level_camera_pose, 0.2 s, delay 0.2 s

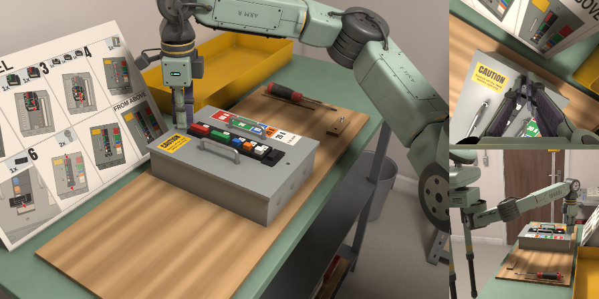R -88 444 766, 0 100 -1, 7 1 100, 8. Base. Camera 548, 0 56 83, 100 0 0
R478611441500600499507501600008 B500500500

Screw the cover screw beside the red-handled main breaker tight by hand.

R478611442500600500544500590000
